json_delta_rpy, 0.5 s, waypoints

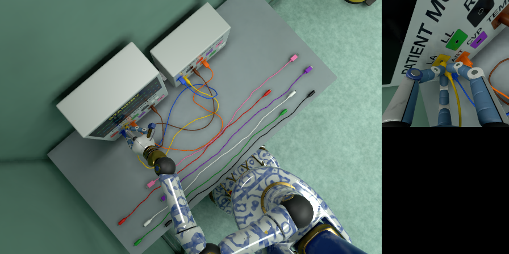R 669 265 121, 81 11 -58, -57 -8 -82, 6, tips 0 -9 144, 12 3 145, -12 3 145. Base. Camera 454 125 1274, 6 -5 -100, -66 -75 0

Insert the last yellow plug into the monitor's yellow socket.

{"arm": {"position": {"x": 6.1, "y": -1.1, "z": 1.1}, "grip": 0.00, "thumb": {"thumb_x": 0.0, "thumb_y": 2.1, "thumb_z": -0.9}, "index": {"index_x": -16.9, "index_y": -4.1, "index_z": -9.0}, "middle": {"middle_x": 15.2, "middle_y": -3.8, "middle_z": -8.1}}, "base": {"forward": 0.4, "left": 0.0, "turn_left": 0.0}}
